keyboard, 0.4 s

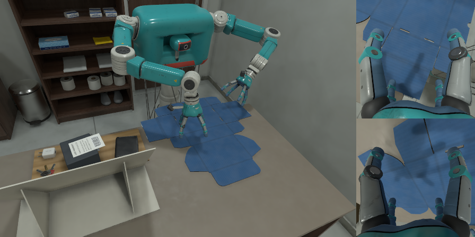R 101 644 684, 12 97 -20, 71 5 70, 126, tips 0 -73 123, 73 0 123, 0 72 123, -72 0 123. L 323 638 932, -54 71 -45, -83 -55 13, 126, tips 0 73 123, 73 0 123, 0 -73 123, -73 0 123. Base. Camera 1531, 4 65 76, 100 -6 0

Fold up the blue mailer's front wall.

R> d42 f9 w42 i4 q11 j4 L> a37 f6 w87 k6 e14 j17
